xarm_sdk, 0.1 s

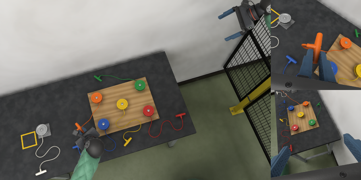R 894 -225 524, 14 74 -66, 99 -13 6, 110. L 675 578 277, 63 31 -71, 44 -90 0, 13. Camera 337 347 1541, 35 -7 -93, -29 -96 -3
right.set_servo_cartesian([893.7, -225.3, 523.5, 174.8, -48.3, 86.2])
right.set_gripper_position(850)
left.set_servo_cartesian([674.7, 577.7, 277.3, 179.9, -44.6, 26.2])
left.set_gripper_position(100)

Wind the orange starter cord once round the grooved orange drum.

right.set_servo_cartesian([893.9, -225.1, 523.4, 174.8, -48.3, 86.2])
left.set_servo_cartesian([712.1, 623.0, 273.8, 180.5, -46.0, 27.2])
left.set_gripper_position(0)
